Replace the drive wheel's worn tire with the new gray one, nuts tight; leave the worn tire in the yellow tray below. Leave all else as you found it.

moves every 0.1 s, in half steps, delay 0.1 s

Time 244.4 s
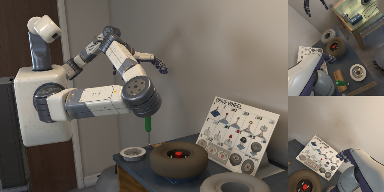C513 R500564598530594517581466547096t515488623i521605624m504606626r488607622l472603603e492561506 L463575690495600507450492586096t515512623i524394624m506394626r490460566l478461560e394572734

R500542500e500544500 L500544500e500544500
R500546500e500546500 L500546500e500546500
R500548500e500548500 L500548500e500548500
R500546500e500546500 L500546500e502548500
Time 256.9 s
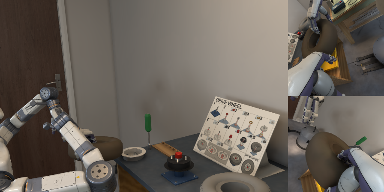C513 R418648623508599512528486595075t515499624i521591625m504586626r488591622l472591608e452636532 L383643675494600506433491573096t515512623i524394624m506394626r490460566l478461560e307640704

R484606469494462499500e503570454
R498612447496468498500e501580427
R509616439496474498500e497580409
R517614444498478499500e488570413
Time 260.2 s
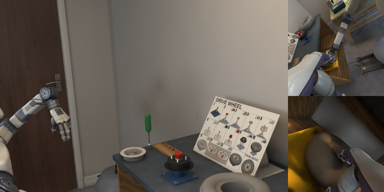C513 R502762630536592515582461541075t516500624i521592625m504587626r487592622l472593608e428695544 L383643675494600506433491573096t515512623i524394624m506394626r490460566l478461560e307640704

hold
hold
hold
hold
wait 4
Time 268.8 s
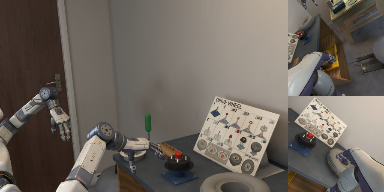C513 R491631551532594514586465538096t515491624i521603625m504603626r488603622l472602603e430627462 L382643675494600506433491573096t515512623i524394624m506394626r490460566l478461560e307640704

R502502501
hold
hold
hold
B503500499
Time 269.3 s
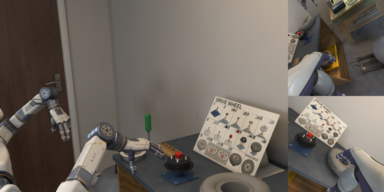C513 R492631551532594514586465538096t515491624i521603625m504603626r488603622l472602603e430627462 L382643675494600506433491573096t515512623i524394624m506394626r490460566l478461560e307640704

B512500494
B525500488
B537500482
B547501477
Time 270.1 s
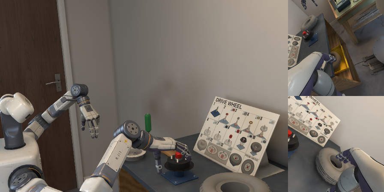C513 R521631547533594510590465528096t515491624i521603625m504603626r488603622l472602603e448627467 L427643684495600507442491581096t515512623i524394624m506394626r490460566l478461560e356640722

B557507472
B551507475
B543507479
B532506484
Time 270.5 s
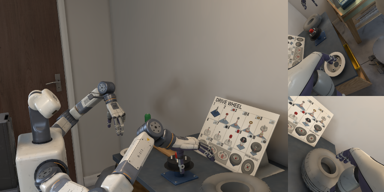C513 R539632546533594508592466521096t515491624i521603625m504603626r488603622l472602603e460627471 L456643689495600507448491585096t515512623i524394624m506394626r490460566l478461560e388640732

B520504489
B508502495
hold
hold
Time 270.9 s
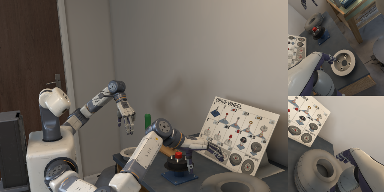C513 R543631545534594507592466519096t515491624i521603625m504603626r488603622l472602603e463627472 L463643690495600507450491586096t515512623i524394624m506394626r490460566l478461560e395640735

hold
hold
hold
hold
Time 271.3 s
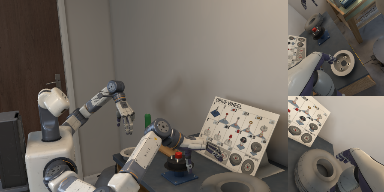C513 R542631545534594507592466519096t515491624i521603625m504603626r488603622l472602603e462627472 L463643690495600507450491586096t515512623i524394624m506394626r490460566l478461560e395640734

hold
R500518500t500497499i500503499m500503500r500503500l500502499
R502540500
R504566501
R506582500
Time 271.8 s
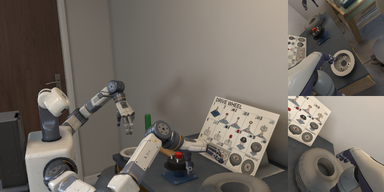C513 R543636545534594507592465519096t515488623i521606624m504606626r488606622l472604602e461630471 L463643690495600507450492586096t515512623i524394624m506394626r490460566l478461560e395640734

R510590502
R514586503
R517574504
R520564503
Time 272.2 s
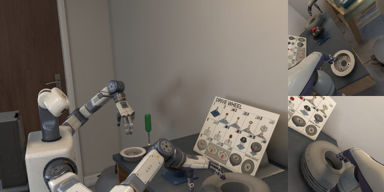C513 R545654545534594507592466519096t515488623i521606624m504606626r488607622l472604602e460635469 L463643690495600507450492586096t515512623i524394624m506394626r490460566l478461560e395640734

R520550503
R515544504
R512532503
R508522502e503498503
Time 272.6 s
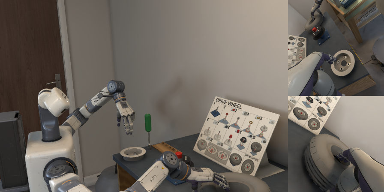C513 R548664546534594507592466519096t515488623i521606624m504606626r488606622l472604602e462637470 L463643690495600507450491586096t515512623i524394624m506394626r490460566l478461560e395640734

R504512499
R502504500
hold
hold
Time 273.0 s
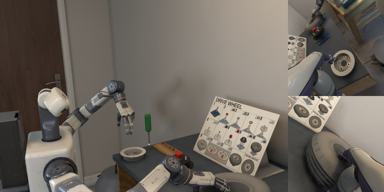C513 R549666546534594507592465519096t515488623i521606624m504606626r488606622l472604602e462636470 L463643690495600507450491586096t515512623i524394624m506394626r490460566l478461560e395640734

hold
hold
hold
R499498498
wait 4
Rt500514501i500487501m500491499r500491500l500493504
Rt500517501i500485501m500488499r500488500l500491505
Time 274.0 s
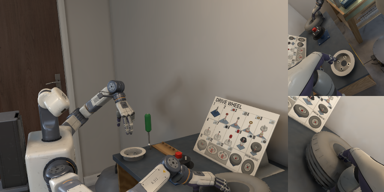C513 R549666546534594507592465519096t515488623i521605624m504606626r488606622l472604602e462636470 L463643690495600507450491586096t515512623i524394624m506394626r490460566l478461560e395640734

Rt500514501i500487501m500488500r500489500l500491504
Rt500500501i500504500m500487500r500489500l500490504
Rt499507501i500499501m500496501r500493500l500492503
Rt500528500i500484501m500497500l500494502
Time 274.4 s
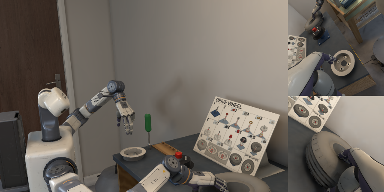C513 R549665546534594507592465519083t516496624i521598625m504589625r488591622l472596607e462636470 L463643690495600507450491586096t515512623i524394624m506394626r490460566l478461560e395640734

Rt502547495i500473500m500494500r500496500l501494502
Rt503555490i500471499m500491499r500493500
Ri500474499
Rt502554489i500474499m500492499l500492503
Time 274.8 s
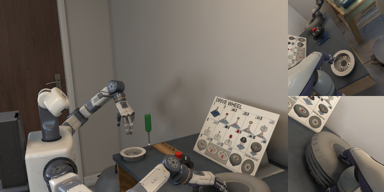C513 R549665546533594507592466519075t516499625i521592625m504587625r488591622l472596607e462636470 L463643690495600507450492586096t515512623i524394624m506394626r490460566l478461560e395640734

Rr500492500
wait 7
R502498500
R500490500
R500474500
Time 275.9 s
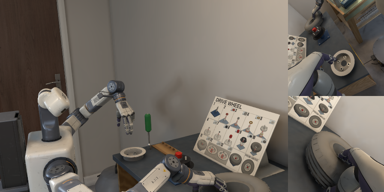C513 R549665546533594506592467519075t516499624i521591625m504587625r488590622l472595607e462636470 L463643690495600507450492586096t515512623i524394624m506394626r490460566l478461560e395640734

R500458500
R500438500
R498426501t500555489i500476499l501496501
R497430503
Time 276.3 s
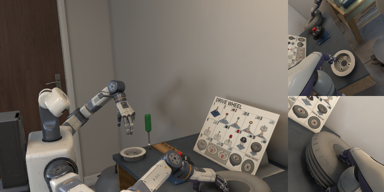C513 R549659546530595507593469519075t517498624i520590625m504586626r488590622l472593608e463634471 L463643690495600507450491586096t515512623i524394624m506394626r490460566l478461560e395640734

R496442501
R496464499
R496478499
hold
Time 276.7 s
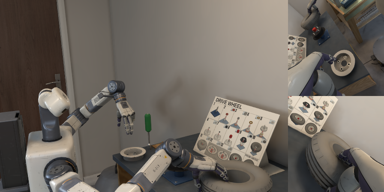C513 R549651546531595507593469519075t516498624i520590625m504586626r488590622l472593608e464632472 L463643690495600507450491586096t515512623i524394624m506394626r490460566l478461560e395640734

hold
R498490501501500490500
R498490501501500488500
R493484504502498486500
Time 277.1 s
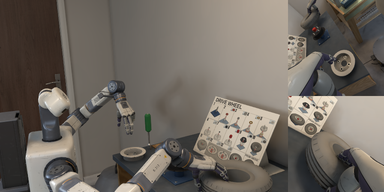C513 R549651546532595507593468519075t516498624i520590625m504586626r488590622l472593608e464633472 L463643690495600507450491586096t515512623i524394624m506394626r490460566l478461560e395640734

R482476512502494486500
R468460527503484486500
R454444544505476487500
R442434555508470486500
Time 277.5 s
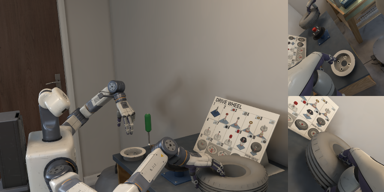C513 R544646551534593512589464527075t516498624i520590625m504586626r488590622l472593608e462632471 L463643690495600507450491586096t515512623i524394624m506394626r490460566l478461560e395640734

R437430562508466486500e494486500
R435436568506470485500t500555489l499497501e499480504
R431446577505476487500
R428464587505486489500
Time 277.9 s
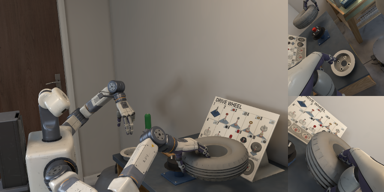C513 R532635565535591522580459543075t515498624i520590625m504586626r488590622l472593607e463628472 L463643690495600507450491586096t515512623i524394624m506394626r490460566l478461560e395640734

R426478595
R427486599504498493500e549462552
R427488601e554456563
R428492597e554456572
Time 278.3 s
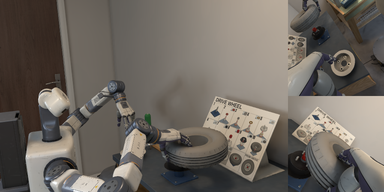C513 R518633585535591524579458545075t515498624i520590625m504586626r488590622l472593607e473621482 L463643690495600507450491586096t515512623i524394624m506394626r490460566l478461560e395640734

R434504586e549464573
R448520567e540478562
R463534548e532494545
R477542527e522508528
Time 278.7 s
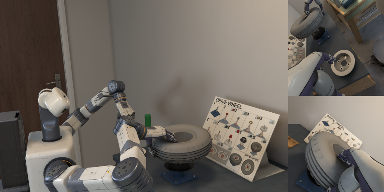C513 R507638600535591524579458545075t515498624i520590625m504586626r488590622l472593607e482616495 L463643690495600507450491586096t515512623i524394624m506394626r490460566l478461560e395640734

R486540513e515518514
R493530504504500493500e507516504
R496518499
R498504500
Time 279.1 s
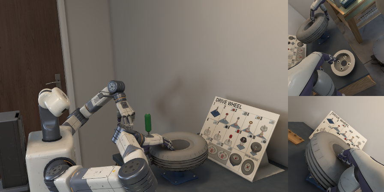C513 R506646602535591524579458545075t515498624i520590625m504586626r488590622l472593608e485619497 L463643690495600507450491586096t515512623i524394624m506394626r490460566l478461560e395640734

hold
hold
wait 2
R497490497504500493500
hold
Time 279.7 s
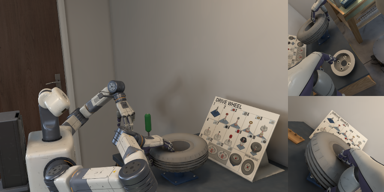C513 R506647602535591524579458545075t515498624i520590625m504586626r488590622l472593607e485619497 L463643690495600507450491586096t515512623i524394624m506394626r490460566l478461560e395640734

R497490497501500494500
R497490497497500495500
R499488498495500497500t502556489i501476499r500493499l500497501
R499488498495500497500
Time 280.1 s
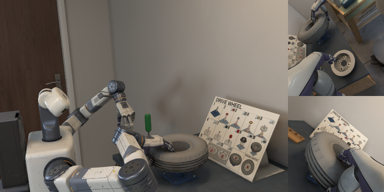C513 R506647602533592521580461546075t515498624i520590625m504586626r488590622l472593607e485619497 L463643690495600507450491586096t515512623i524394624m506394626r490460566l478461560e395640734

R497488497495500497500
R497492497495500495500
R497498497
R499506498
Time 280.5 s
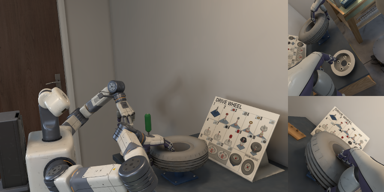C513 R506647601532593517580464548075t515498624i521590625m504586626r488590622l472593607e485617498 L463643690495600507450491586096t515512623i524394624m506394626r490460566l478461560e395640734

R499510498
R498512500
R496514499
R496514499
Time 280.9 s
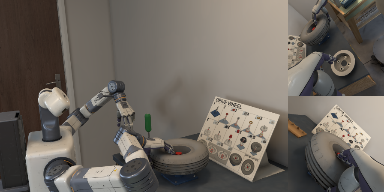C513 R506652601531593517580464548075t515498624i521590625m504586626r488590622l472593607e486620498 L463643690495600507450491586096t515512623i524394624m506394626r490460566l478461560e395640734

R496510499
R498502500
R496496499t503556489l500498501
hold
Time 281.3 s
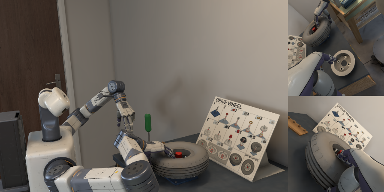C513 R506654601532593517580464548075t515498624i521590625m504586626r488590622l472594607e486621498 L463643690495600507450491586096t515512623i524394624m506394626r490460566l478461560e395640734

R496492499
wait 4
R496490499
hold
hold
R498498500500500500500t501529499i500488500m500497499r500496500l499499500
Rt500501500i500500501m500500501r500501500l500501500
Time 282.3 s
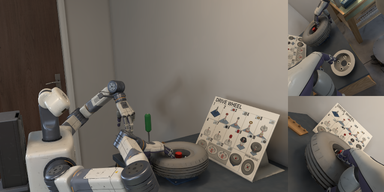C513 R505654601530594517581465548075t515498624i521591625m504586626r488590622l472594607e486621499 L463643690495600507450491586096t515512623i524394624m506394626r490460566l478461560e395640734

Rt500498500i500502500m500502500r500502500l500502499
Rt500496500i500503500m500504500r500504500l500503499
Rt500493499i500510500m500516499r500508500l500507496
Rt500491498i500512499r500510500
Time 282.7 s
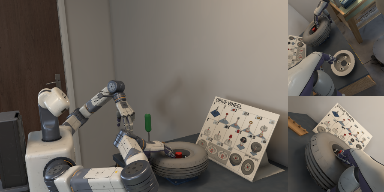C513 R505654601531593517580464548088t515493624i521597625m504593626r488595622l472598605e486621498 L463643690495600507450491586096t515512623i524394624m506394626r490460566l478461560e395640734

Rt500497499i500507499r500508499
Rt500501501i500501500
hold
hold
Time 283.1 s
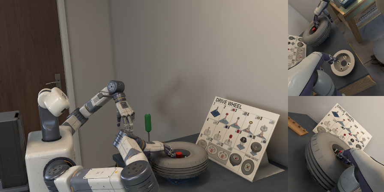C513 R505654601532593517580464548096t515489623i521604625m504603625r488603621l473599605e486621498 L463643690495600507450491586096t515512623i524394624m506394626r490460566l478461560e395640734

hold
Ri500499500
hold
hold
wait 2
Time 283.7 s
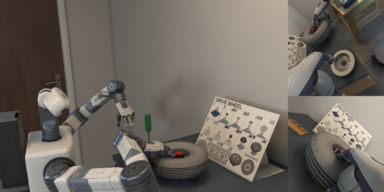C513 R505654601532593517580464548096t515490624i521603625m504603625r488603621l473599605e486621498 L463643690495600507450491586096t515512623i524394624m506394626r490460566l478461560e395640734

hold
R498498500
R496492499
R493482496
R489470495e491478496
R486456492e487472495
